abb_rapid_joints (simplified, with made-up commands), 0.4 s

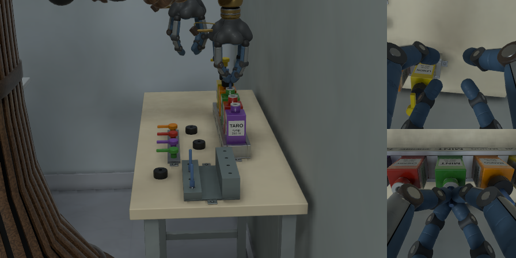R joints 9 30 -58 72 26 -88 0, 638 42 189, 1 2 -100, 71 71 2, 7, tips 0 -14 178, 13 0 180, 0 13 180, -13 0 180. L joints -5 -2 8 108 0 -105 -41, 516 271 229, 0 0 -100, -79 61 0, 49, tips 0 35 179, 35 0 178, -1 -34 178, -34 0 179. Torso joints 713. Base. Camera 458 -1734 656, 3 94 -34, 100 -4 -1
T_ROB_R: MoveAbsJ [8.8,30.4,-58.0,72.0,26.0,-88.1,-0.2], v10, fine, tool0;
T_ROB_R: g_MoveTo 7.3;
T_ROB_R: Set_thumb [0.0,-13.7,178.5];
T_ROB_R: Set_index [13.1,-0.2,179.8];
T_ROB_R: Set_middle [0.0,13.2,179.6];
T_ROB_R: Set_ring [-13.3,0.0,179.7];
T_ROB_L: MoveAbsJ [-4.7,-2.3,8.1,108.0,0.1,-105.4,-41.0], v10, fine, tool0;
T_ROB_L: g_MoveTo 49.1;
T_ROB_L: Set_thumb [0.0,35.1,179.1];
T_ROB_L: Set_index [34.8,-0.4,178.4];
T_ROB_L: Set_middle [-0.5,-33.6,178.4];
T_ROB_L: Set_ring [-34.4,0.1,179.0];
Set_torso [712.7];
Set_base [0.0,0.0,0.0];

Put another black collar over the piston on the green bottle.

T_ROB_R: MoveAbsJ [11.4,30.5,-59.2,77.1,26.4,-92.3,0.5], v80, fine, tool0;
T_ROB_R: g_MoveTo 30.3;
T_ROB_R: Set_thumb [0.0,-24.3,179.1];
T_ROB_R: Set_index [25.8,-0.2,178.8];
T_ROB_R: Set_middle [0.0,25.9,178.5];
T_ROB_R: Set_ring [-26.0,0.0,178.6];
T_ROB_L: MoveAbsJ [-9.4,-2.6,2.6,101.7,-0.1,-98.9,-30.7], v300, fine, tool0;
T_ROB_L: g_MoveTo 49.5;
T_ROB_L: Set_thumb [0.0,35.4,179.0];
T_ROB_L: Set_index [35.1,-0.2,178.6];
T_ROB_L: Set_middle [-0.7,-34.5,178.3];
T_ROB_L: Set_ring [-34.2,0.0,179.1];
Set_base [0.0,-0.1,0.0];
